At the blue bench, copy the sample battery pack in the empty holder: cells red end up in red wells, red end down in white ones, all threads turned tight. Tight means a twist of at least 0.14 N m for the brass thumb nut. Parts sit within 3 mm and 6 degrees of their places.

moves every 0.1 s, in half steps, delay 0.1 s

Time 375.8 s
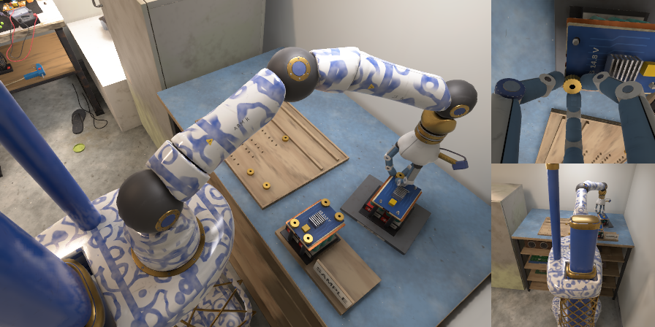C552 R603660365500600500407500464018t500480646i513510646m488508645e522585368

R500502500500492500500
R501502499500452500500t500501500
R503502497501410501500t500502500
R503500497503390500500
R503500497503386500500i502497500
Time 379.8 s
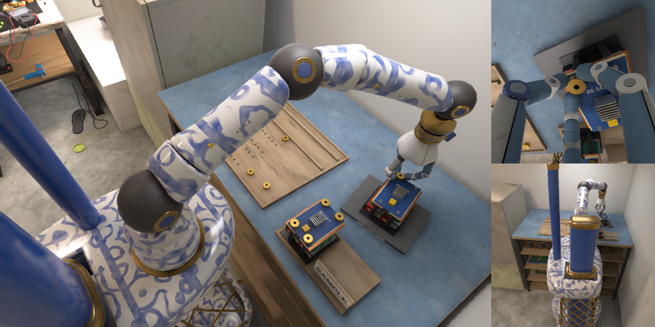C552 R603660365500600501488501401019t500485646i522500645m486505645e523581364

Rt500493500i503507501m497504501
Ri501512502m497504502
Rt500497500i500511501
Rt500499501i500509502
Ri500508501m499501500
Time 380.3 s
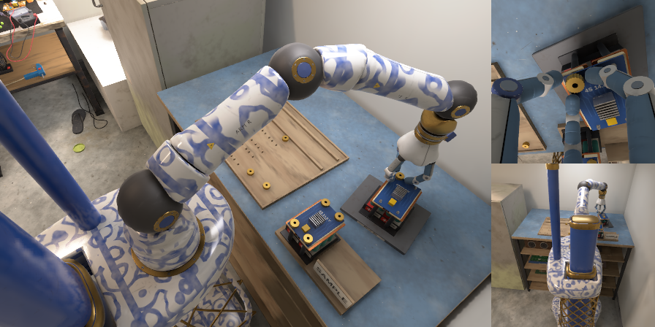C552 R603660365500600500488500401030t500478646i523512646m481510646e523581364

R500496500i500507501
R500474500i500506501
R494456500500494500500i500499500
R459466502500462500500i498494500
R422486505500428500500i497493500
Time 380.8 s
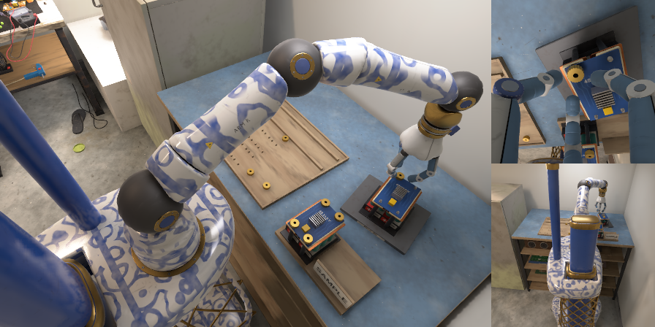C552 R601654365500600500494500400033t500478647i523517647m481511646e522579363

R404496510500410500500
R400498509501404501500e425426500
R398498507501404501500
R400498509499404501500
R400500509499404501500
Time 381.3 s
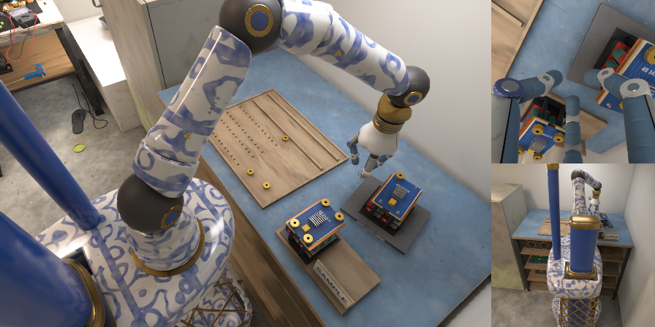C552 R576653367501600501570500429029t500478647i520511647m481511646e502558364

R400500509499404501500
R400498509499404501500
R400498509500404503500
R400500509500404503500
R401500507499406501500
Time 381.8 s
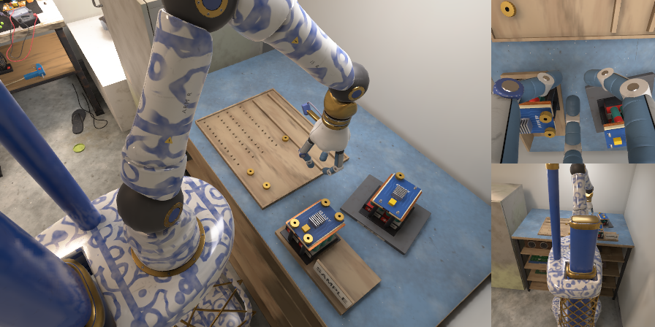C552 R551653369501600501600499503029t500478647i520511647m481511646e486543352

R401500507499406501500
R404502507500406503500
R418516507500412503500
R434534505499424501500
R455556503499456501500
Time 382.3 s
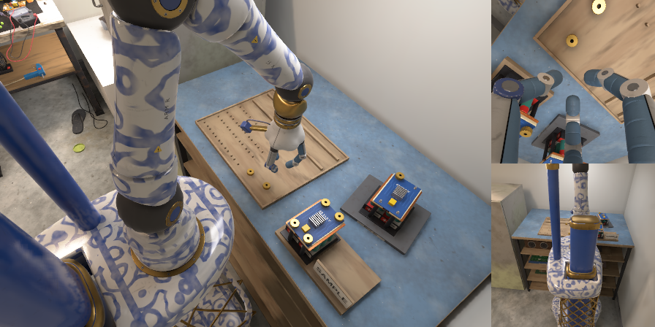C552 R526655372501600500562499578029t500478647i520511647m481511646e475536340

R473572502501486501500
R489574500501498501500
R497564500
R500538500
hold
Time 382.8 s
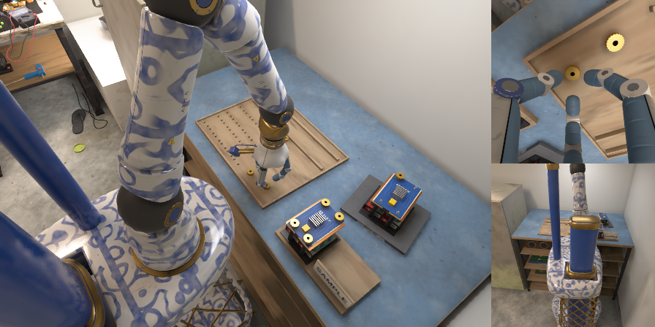C552 R519674372500600500545500589029t500478647i520511647m481511646e481541350

hold
hold
hold
R500500500
R500508500
R501524499
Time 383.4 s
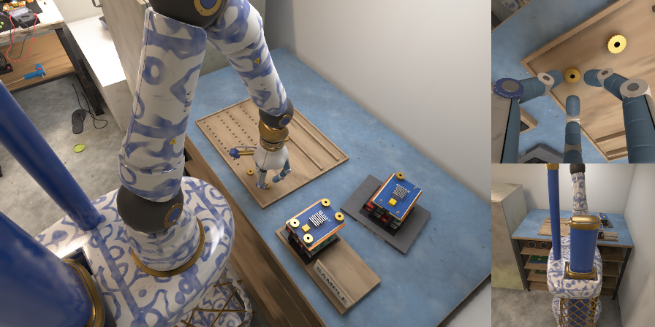C552 R519674372500600500545500589029t500478647i520511647m481511646e482542351

R501534499
R500532500e519518524
R500520500
R500508500
hold
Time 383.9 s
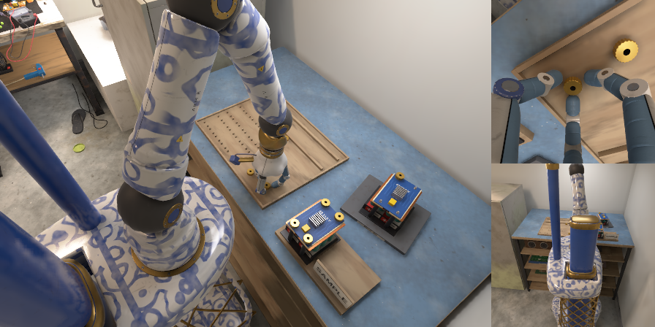C552 R519681372500600500545500589029t500478647i520511647m481511646e487545355

hold
Rt500505500i495497500m504498500
hold
Rt500506500i495497500m504498500
Rt500505500i495497500m504498500
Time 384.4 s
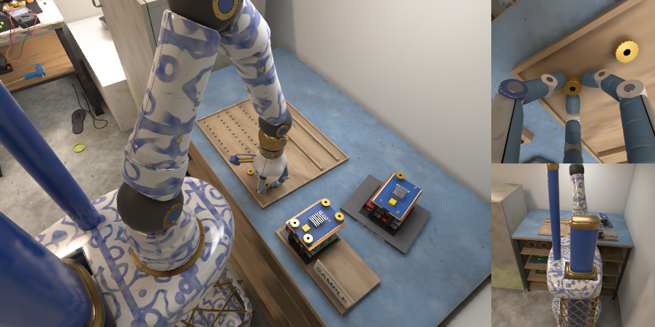C552 R519681372500600500545500589021t500482647i516509647m483509646e487545355

Rt500503500i495497500m504498500
Rt500503498i497498498m503498498
Rt500506497i493496496m507496496
Rt500507496i491495494m508495495
R500494500
R500482500i492496496
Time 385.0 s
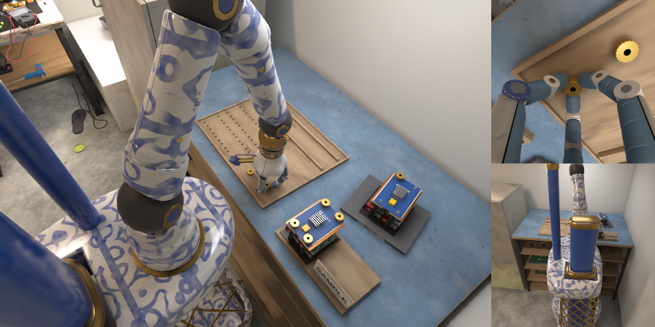C552 R519681372500600500545500589017t500484647i514508646m485509646e487545355

R501472499
R500470497
R500478500
R499490501
hold
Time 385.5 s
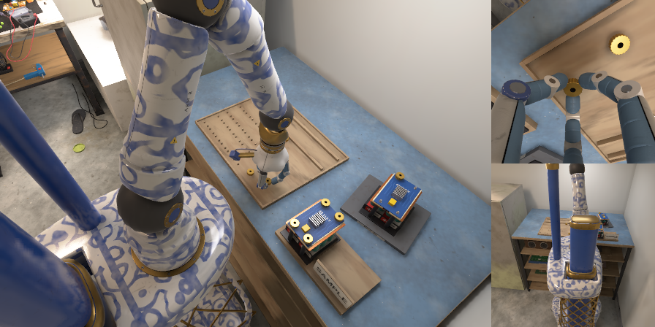C552 R519675372500600500545500589017t500485646i513508646m485508646e483542352

hold
hold
R501466499
R501432499
R499410499
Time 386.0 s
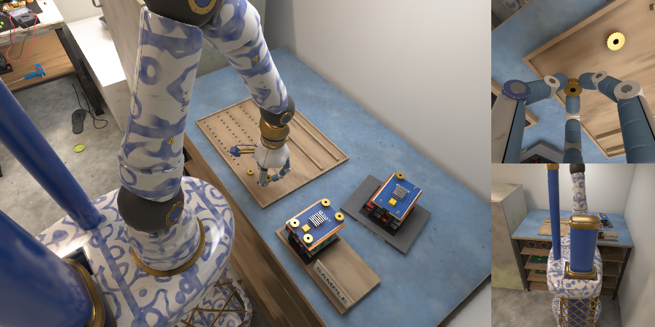C552 R519670372500600500545499589017t500485646i513508646m485508646e481541350

R506404497499498501500
R531416488499486501500
R558438478500474500500
R582468468500462500500
R593490462499456501500
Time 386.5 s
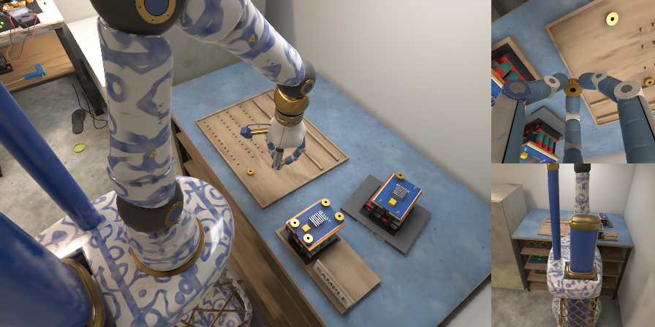C552 R525650369500600501536499593017t500485646i513508646m485508646e472535335

R598500459499454501500i494495497m509496496
R600500458499452499500
R600500458500452497500
R598500459501454499500
R598500459501452499500
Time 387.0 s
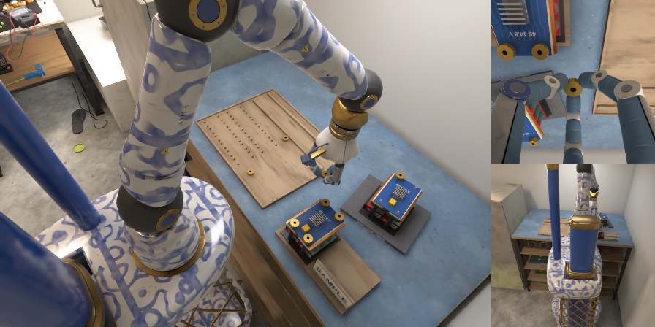C552 R551649358499600500493500600017t500485646i514508646m485509646e487540341

R600500458500452497500
R600500458500452497500e568538502
R598502459501454499500t500506498i492496497m508495496
R598502459501454499500
R596502459500456497500
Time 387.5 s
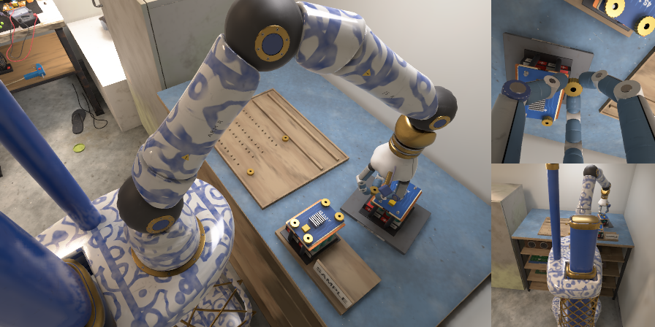C552 R578649346499600500450499587017t500485646i514508647m485509646e506550341

R570518471500466497500
R544530484500478497500
R521522493
hold
R500500500501500499500
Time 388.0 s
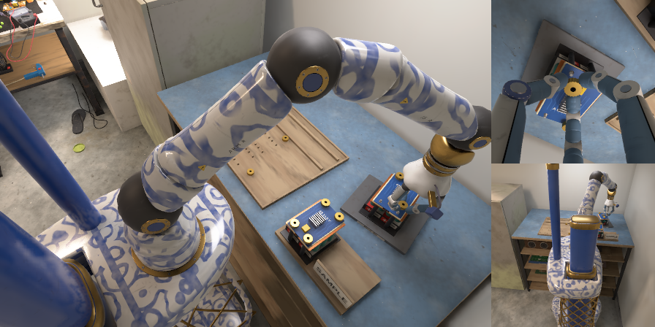C552 R595654339499600500429500570017t500485647i514508647m485509646e519560338

hold
hold
R500516500
R503528500
R503526500
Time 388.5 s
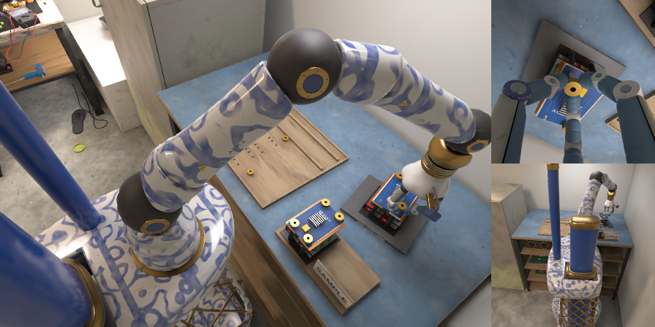C552 R595656339500600500429500570017t500485647i514508647m485509646e520560338

R501514499
R500508500
R500504500
R500502500
Ri491496495m507494496
hold
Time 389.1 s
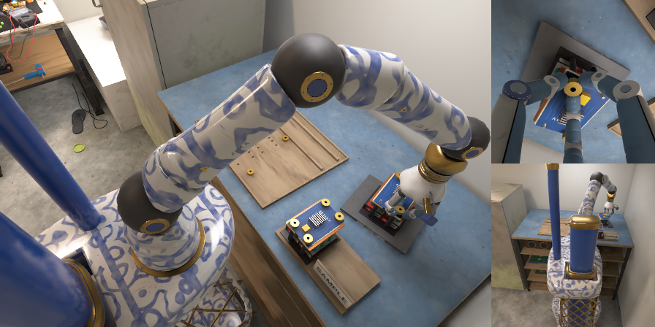C552 R595659339500600500429500570016t500484647i514508647m485508646e521562338

hold
R501502501500544500500i492497496
R501502501500590500500
R500502500500606500500i493497497m506495497e498508531
R500502500499598501500t500504498i494497498m504496498
R501500501499558501500t500501499i498499499m502499499
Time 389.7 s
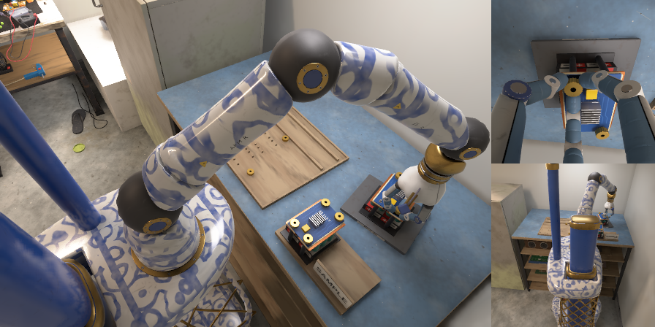C552 R595659339500600501482499598017t500485647i514508646m485509646e521563342

R500500500500512500500t500499500i501500500m499500500
R501498499500464500500t500499500i501501500m499501500
R501494499500430500500i500501500m499500500
R500496500500408500500t500499500i500501500
R499498501501392499500t500498500i502501500m498501500
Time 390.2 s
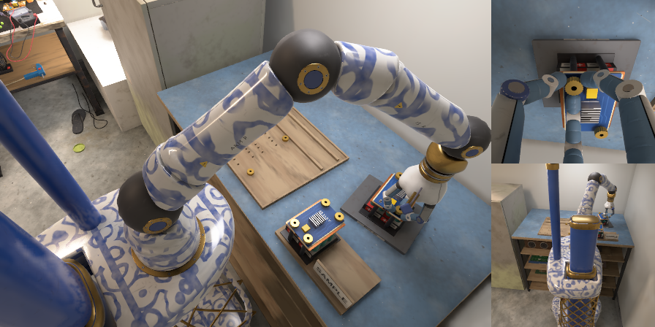C552 R595658339500600500471500596020t500483647i516509647m484510646e521563341

R500498500501386499500t500498500
R500498500500390500500t500504500i497498500m502499501e504496479
R500500500501408501500t500506500i495497500m503498501
R499502501501428501500t500506500m504499501
R497502500500438500500t500502499i497498499m502502500e504498462
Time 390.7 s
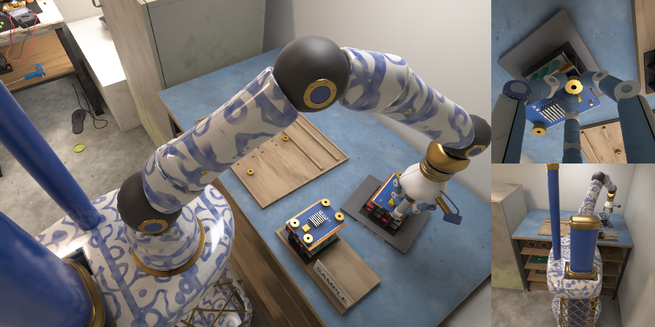C552 R595658339500600500403500523018t500484647i515509648m484506647e521561335

R497502500500448500500t500505497i494495496m507501497e506498442
R499502499500472500500t500506496i492494495m508501497
hold
Ri494495496
R499500499i493495496
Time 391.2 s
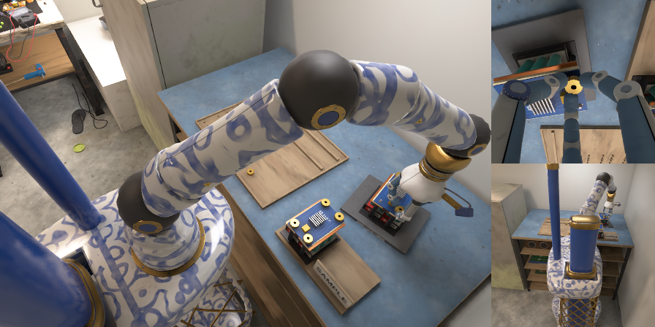C552 R595658339500600500400500493016t500484647i514508647m485506646e523561326

R499500499500518500500e501500490
R499500499500562500500
R499500499500598500500
R499500499500612500500
R499500499500612500500
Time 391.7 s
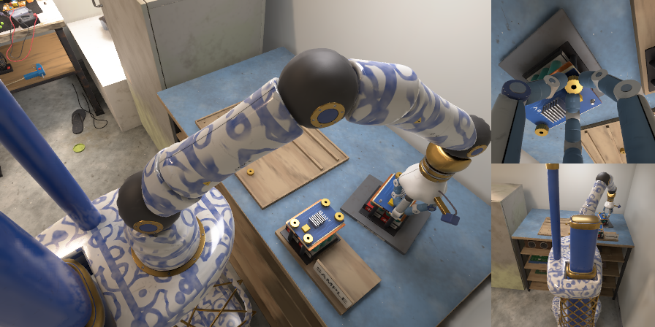C552 R595658339500600501410500543017t500484647i515507647m486508646e522561327

R499500499499614501500m505498498
R500500500499614501500
R500500500497612500500
R500500500497612500500
R500500500500612500500i491497496m505497497
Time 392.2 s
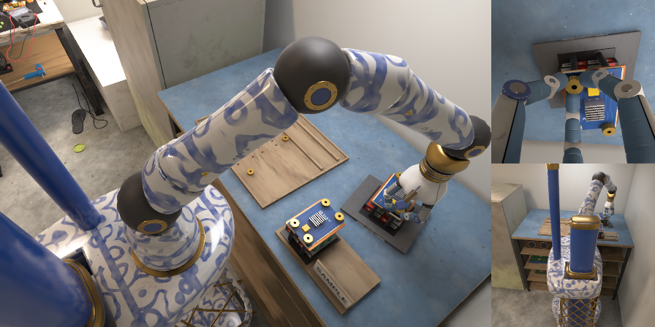C552 R595658339500600500494500600017t500485646i515508647m486508646e521561334

R500500500500612500500
R500500500499612501500
R500500500499612501500
R501500499499612499500i489501497m504495498
R501500499499612499500i490503497m504493497
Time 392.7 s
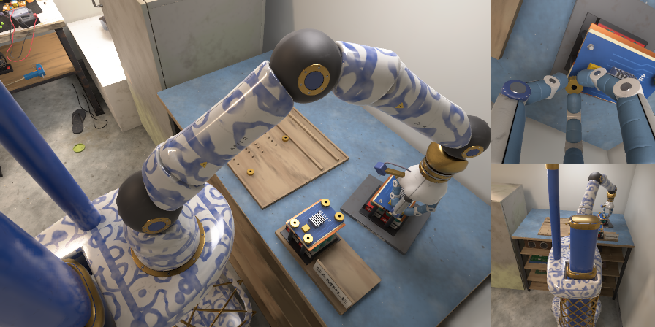C552 R595658339500600500584500554016t500485646i516504646m486509646e521562341

R501502499499612501500
R503502497499612501500e499516533
R501500496499612499500
R501500496499612499500
R500502494499614501500
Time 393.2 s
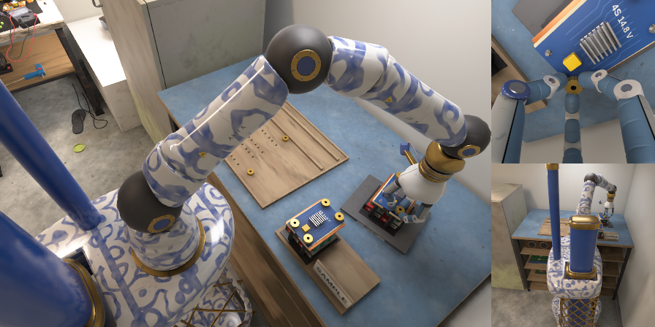C552 R595658339500600501589500454017t500484646i514507646m485507646e520565349

R500500494499614501500
R499500496497612500500
R503500497497612500500
R507504498497612500500i487499496m501499500
R503504497497612500500i488497495m502501500e500524531
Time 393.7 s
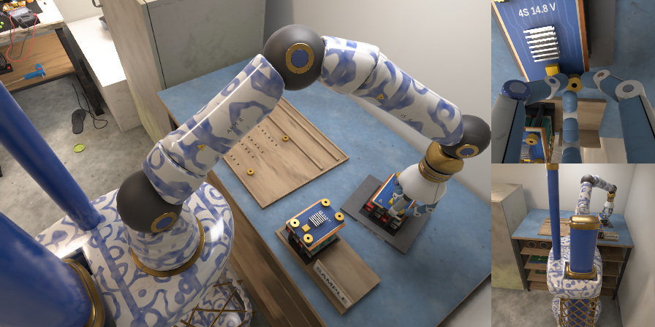C552 R595658339500600501513501401015t500485646i516509647m487503644e520569355

R501504496497612500500
R499502496497614500500t500503499i495497498m503502500
R499502496499614501500t500501500i500499500m501500500
R500502494500576500500t500499500i501500500m500501500
R501498496500492500500i501501500m499501500
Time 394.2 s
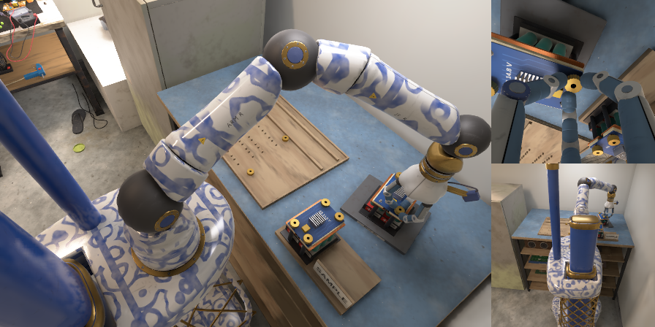C552 R595658339500600501416500446017t500484647i514510647m485503645e520574362

R500496497500418500500t500498500i502502500m499501500
R500496497500388500500m499502500e498482482
R500498497501382499500t500499500i502501500
R499500499501382499500t500500499
R499500499501380499500t500500499m501500500
